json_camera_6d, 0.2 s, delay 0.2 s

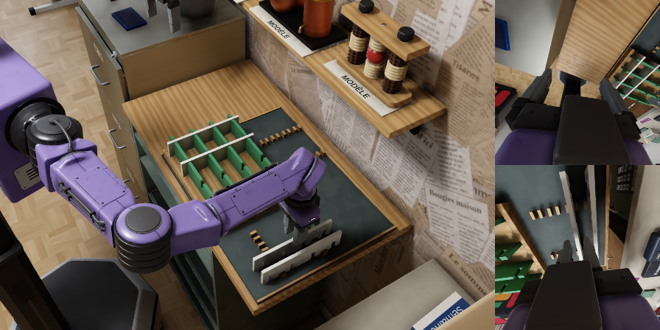R 107 154 1130, 0 68 73, 51 63 -58, 24. L -228 -394 1356, 0 67 74, 69 53 -49, 94. Base. Camera 1019, 0 -67 -74
{"right": {"position": [0.107, 0.154, 1.130], "rotation": [0.861, -0.372, 0.347, 0.509, 0.632, -0.585], "gripper": 0.024}, "left": {"position": [-0.228, -0.394, 1.356], "rotation": [0.722, -0.511, 0.467, 0.692, 0.533, -0.487], "gripper": 0.094}, "base": [0.000, 0.000, 0.000]}

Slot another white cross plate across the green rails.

{"right": {"position": [0.107, 0.160, 1.137], "rotation": [0.861, -0.375, 0.343, 0.509, 0.636, -0.580], "gripper": 0.024}, "left": {"position": [-0.228, -0.394, 1.356], "rotation": [0.722, -0.511, 0.467, 0.692, 0.532, -0.487], "gripper": 0.094}, "base": [0.000, 0.000, 0.000]}
